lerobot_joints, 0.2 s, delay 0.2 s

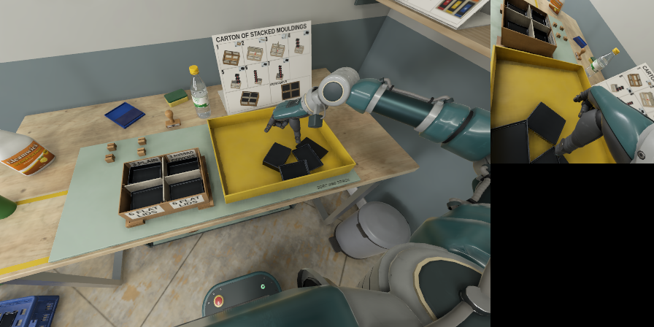R joints 74 75 -80 110 93 -51 -18, 501 -247 124, 2 -3 -100, 66 75 -1, 66, tips 15 -9 124, 15 100 125, 6 44 74, -10 40 66, -21 39 59. Torso joints 648. Base. Camera 121 -24 578, 55 -14 -83, -26 -97 0
{"j1.pos": 74.4, "j2.pos": 75.2, "j3.pos": -79.9, "j4.pos": 109.7, "j5.pos": 93.0, "j6.pos": -51.3, "j7.pos": -17.9, "grip.pos": 68, "thumb_x.pos": 14.8, "thumb_y.pos": -8.7, "thumb_z.pos": 124.0, "index_x.pos": 14.8, "index_y.pos": 100.3, "index_z.pos": 125.4, "middle_x.pos": 6.3, "middle_y.pos": 43.7, "middle_z.pos": 74.1, "ring_x.pos": -10.0, "ring_y.pos": 40.3, "ring_z.pos": 66.1, "little_x.pos": -21.3, "little_y.pos": 39.2, "little_z.pos": 59.4, "t1.pos": 648.3, "forward.pos": 0.0, "left.pos": 0.0, "turn_left.pos": 0.0}

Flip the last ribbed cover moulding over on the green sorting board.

{"j1.pos": 74.2, "j2.pos": 75.5, "j3.pos": -85.2, "j4.pos": 109.5, "j5.pos": 88.5, "j6.pos": -45.7, "j7.pos": -13.5, "grip.pos": 68, "thumb_x.pos": 14.9, "thumb_y.pos": -8.8, "thumb_z.pos": 124.5, "index_x.pos": 14.6, "index_y.pos": 101.6, "index_z.pos": 125.2, "middle_x.pos": 6.3, "middle_y.pos": 43.7, "middle_z.pos": 74.2, "ring_x.pos": -10.0, "ring_y.pos": 40.3, "ring_z.pos": 66.2, "little_x.pos": -21.2, "little_y.pos": 39.2, "little_z.pos": 59.6, "t1.pos": 648.4, "forward.pos": 0.0, "left.pos": 0.0, "turn_left.pos": 0.0}
